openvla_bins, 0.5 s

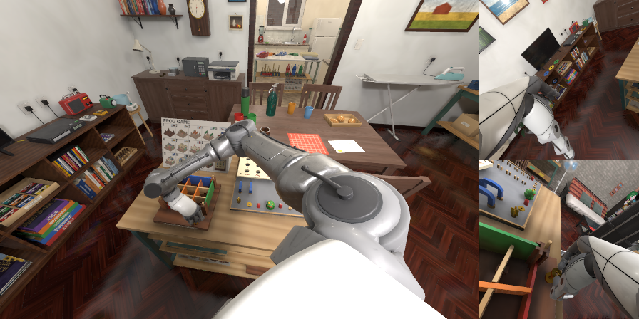R -198 255 692, -4 75 66, 88 34 -34, 7, tips 17 34 122, 19 67 123, 7 47 71, -11 40 67. L -511 262 47, 0 74 67, 84 36 -41, 104, tips 9 10 133, 25 -112 135, 6 -113 135, -11 -113 131. Base. Head -42 42. Camera 719, 0 -74 -67

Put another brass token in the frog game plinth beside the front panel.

127 131 131 128 130 126 0 128 128 128 128 128 128 128 128 128 128 128 128 128 128 128 128 128 128 255 128 128 128 128 128 128 128 128 128 128 128 128 128 128 128 128 128
